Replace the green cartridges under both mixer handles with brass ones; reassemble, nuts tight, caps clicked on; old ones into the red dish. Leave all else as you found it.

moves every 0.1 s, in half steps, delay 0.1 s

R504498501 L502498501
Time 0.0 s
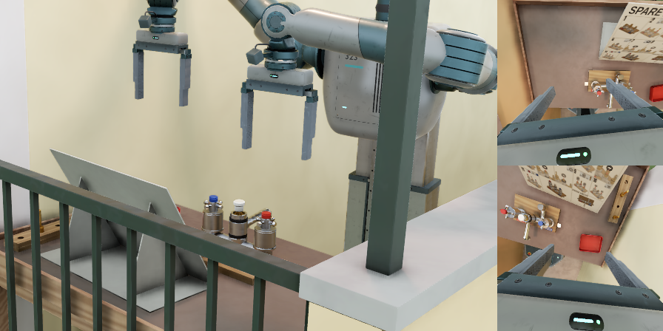C516 R448590716500600500414500552128e463489793 L517596621500600500414500552128e598540597

B499502505
B495506518
B490511535
B485516550
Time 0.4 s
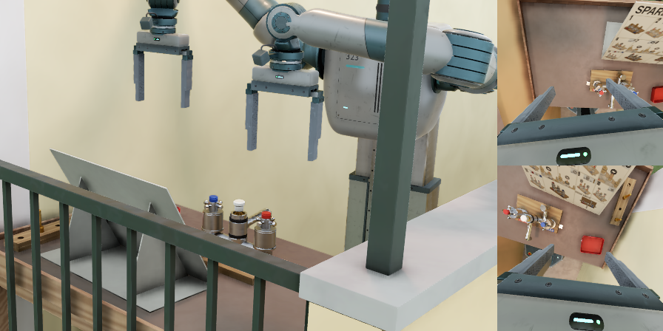C516 R449590713501600500413501550128e463489791 L520596620501600500413501550128e602540597

B482519561
B480521566
B481521565
B483519559
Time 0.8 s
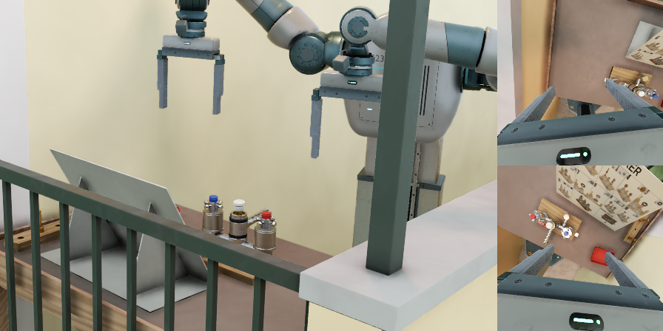C516 R471589687500600500405500532128e467489770 L558596610500600500405500532128e637540603

B486515549
B490510535
B496505517
hold
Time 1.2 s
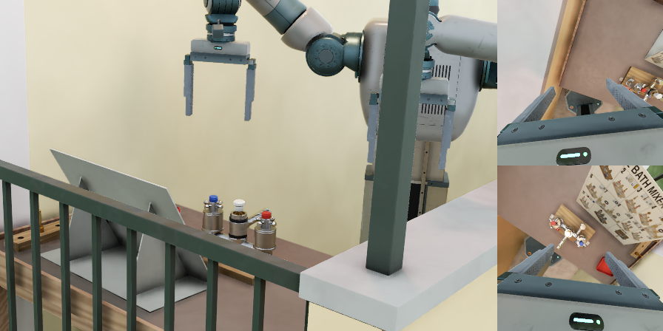C516 R487589674500600500402500520128e472489752 L583596608500600500402500520128e665540612

hold
hold
R503496503
L509496504
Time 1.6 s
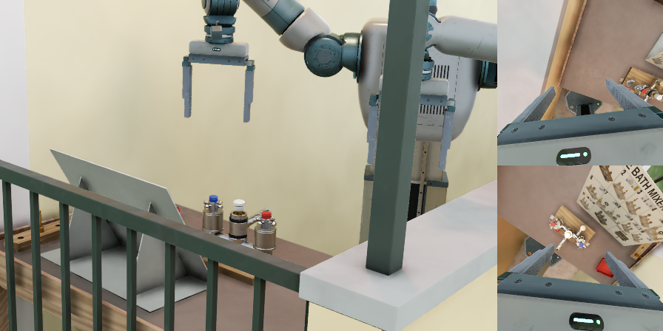C516 R485590673500600500402500520128e472489751 L582596608501600500402500520128e666540612

hold
hold
hold
hold
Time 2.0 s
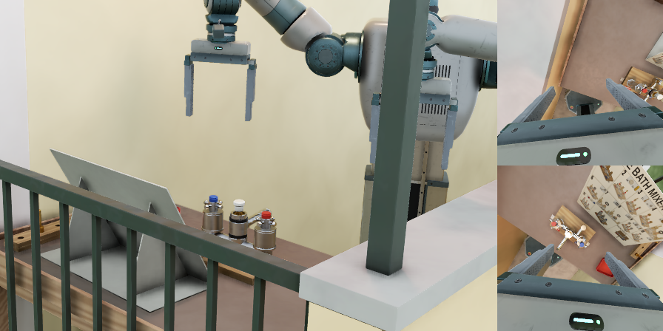C516 R486589673500600500402500520128e473489751 L583596608500600500402500520128e667540612

hold
hold
hold
R502496501 L502496501
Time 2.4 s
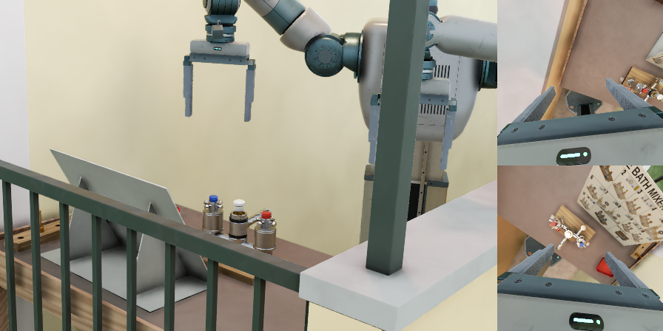C516 R486590673500600500402500520128e473489751 L582596608500600500402500520128e667540612

R502486501e498490494 L502488501e496490499
R502472501e498476494 L502472501e496476499
R503454503e498460494 L503454503e496460501
R503440503e499450496 L503440503e496448501
